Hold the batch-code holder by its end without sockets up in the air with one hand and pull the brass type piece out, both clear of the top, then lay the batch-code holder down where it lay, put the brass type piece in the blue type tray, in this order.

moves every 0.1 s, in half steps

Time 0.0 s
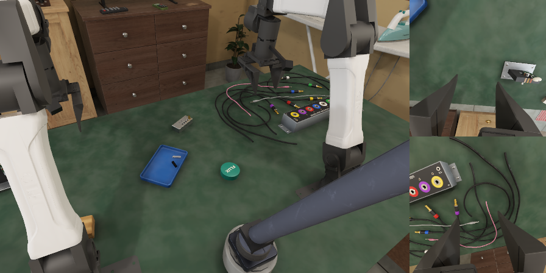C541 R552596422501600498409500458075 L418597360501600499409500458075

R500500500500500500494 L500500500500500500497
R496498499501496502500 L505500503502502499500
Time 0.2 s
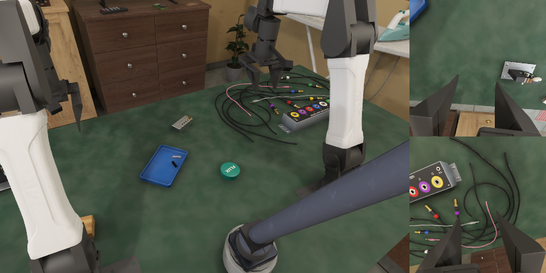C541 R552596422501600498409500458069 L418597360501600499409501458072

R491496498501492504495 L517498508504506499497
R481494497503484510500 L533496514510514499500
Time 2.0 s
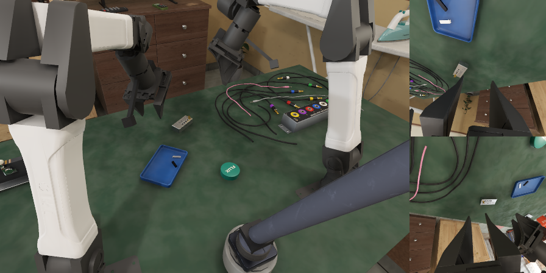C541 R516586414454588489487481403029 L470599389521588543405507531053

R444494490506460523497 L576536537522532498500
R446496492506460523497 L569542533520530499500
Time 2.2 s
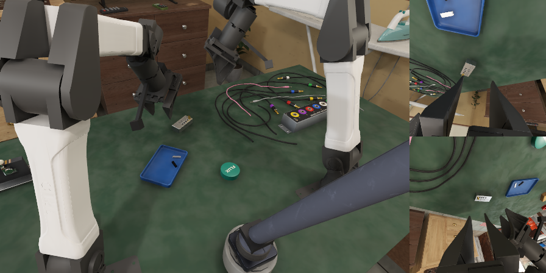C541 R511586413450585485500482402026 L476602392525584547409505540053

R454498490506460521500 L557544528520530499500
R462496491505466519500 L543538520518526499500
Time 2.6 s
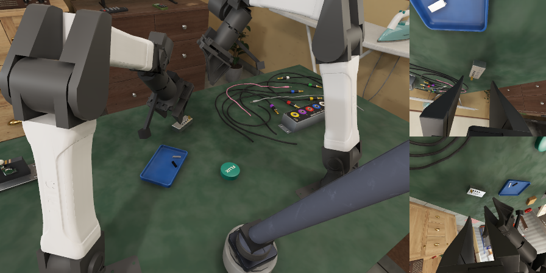C541 R506585412445580477519486403026 L483607396533579552415500553053

R489498499502490506500
hold
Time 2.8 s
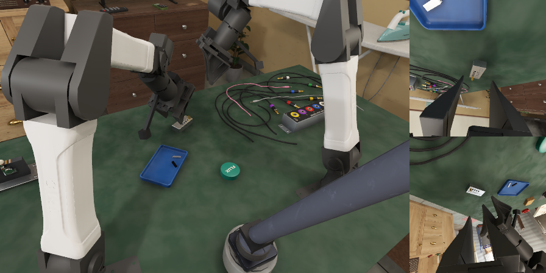C541 R505585412444579476522487403026 L483608396533579552416499554053

hold
L506508498
L507512502499504498500
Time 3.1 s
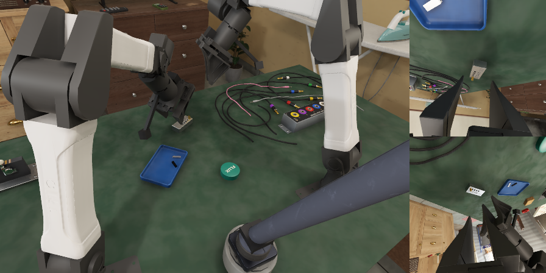C541 R505585412444579476522487403026 L483608396533579552416500554053

L508518508501506498500
L512532515504506499500
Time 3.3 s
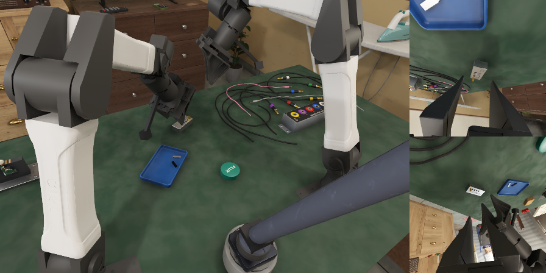C541 R505585412444579476522487403026 L484609397535578552417500556053

R498502499 L515544519506508498500
L511550518506506498500
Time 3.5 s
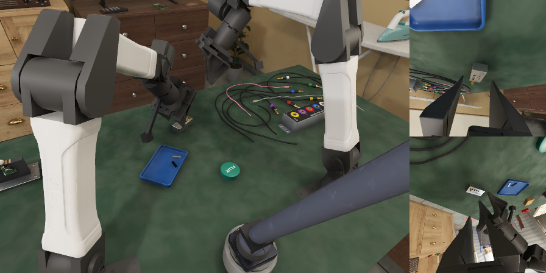C541 R505585412444579476522487403026 L485613399536577553418499557053

L509548510
L505536505502504499500
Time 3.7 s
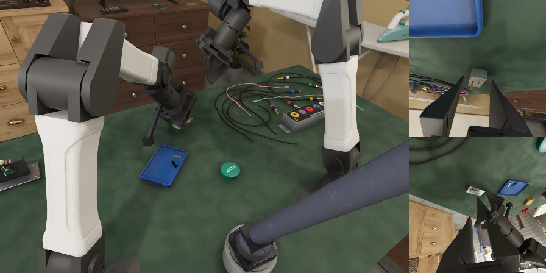C541 R505585412444579476522487403026 L485617400536576554418498557053

L502526501
L504516501
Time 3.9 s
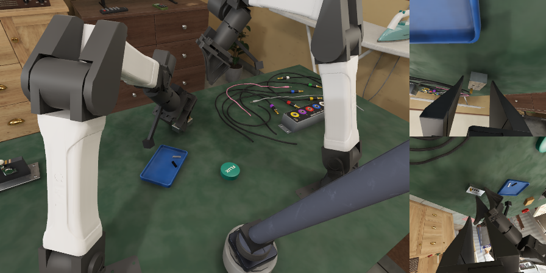C541 R505585412444579476522487403026 L485618401537576554419498558053

L506512498
hold
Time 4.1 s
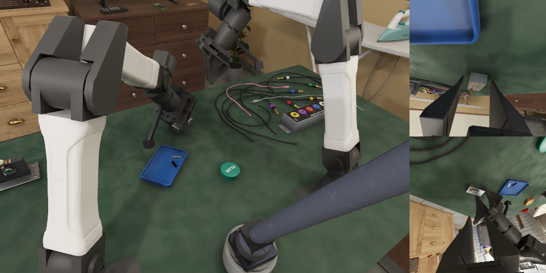C541 R505585412444579476522487403026 L485618401537576554419498558053

L501508498499500498460
L501508498499500498460
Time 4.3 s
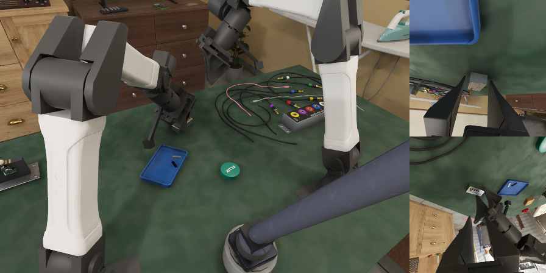C541 R505585412444579476522487403026 L485618401537575554418498558036

L503508495498502501460
L503508495498502501470
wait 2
L501496498
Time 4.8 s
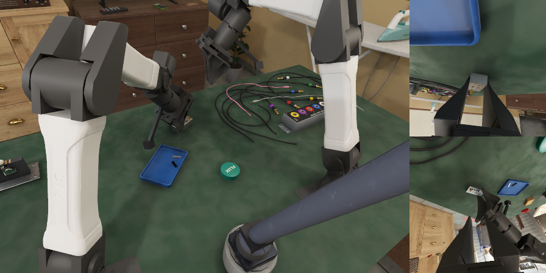C541 R505585412444579476522487403026 L485618401537575554419498558030

R495502497 L501484496
R490502494501494502500 L499462496499506498500
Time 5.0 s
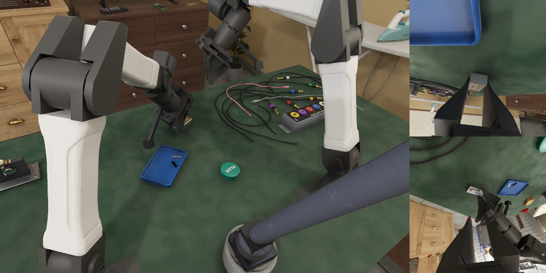C541 R505585411444579476522487403026 L485618400537576553419499558030

R483502490502488506500 L495438497505512495500
R471502483503480510500 L500416500511524489500
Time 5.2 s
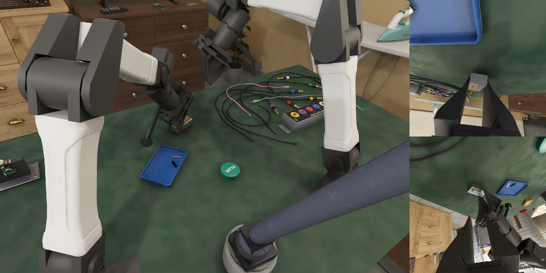C541 R504585410444579475526488404026 L484615398540577550421500561030

R461502477504474515500 L499404502517532485500
R455504473505470517500 L496408501520538482500
